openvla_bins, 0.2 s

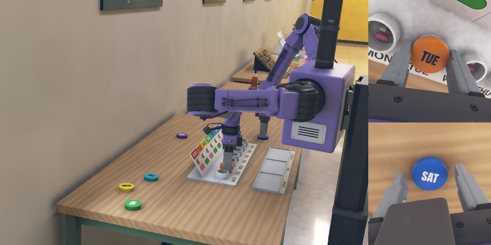R 371 49 2266, -6 96 27, 25 -25 94, 70. L 160 156 1802, -7 96 28, 6 -27 96, 50. Base. Camera 660, 6 -96 -27

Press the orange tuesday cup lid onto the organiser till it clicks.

128 132 129 128 128 128 190 128 128 128 128 128 128 100 128 128 128
